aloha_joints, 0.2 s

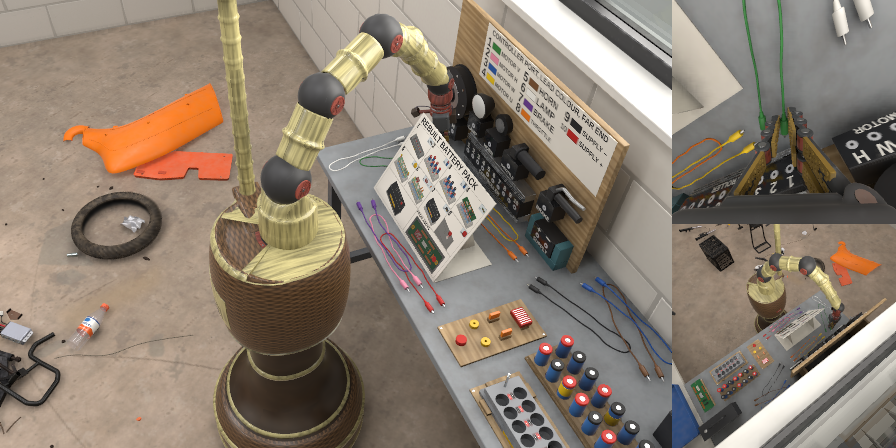R joints -26 35 26 77 -12 37 63, 660 263 48, 13 -7 -99, 48 88 0, 12. Torso joints 221. Base. Camera -317 -1193 1483, 26 64 -72, 93 -37 1
[-0.445, 0.613, 0.449, 1.350, -0.206, 0.646, 1.102, 0.09, 0.221, 0.000, 0.000, 0.000]

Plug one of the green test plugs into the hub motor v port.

[-0.458, 0.564, 0.414, 1.356, -0.176, 0.712, 0.969, 0.05, 0.221, 0.000, 0.000, 0.000]
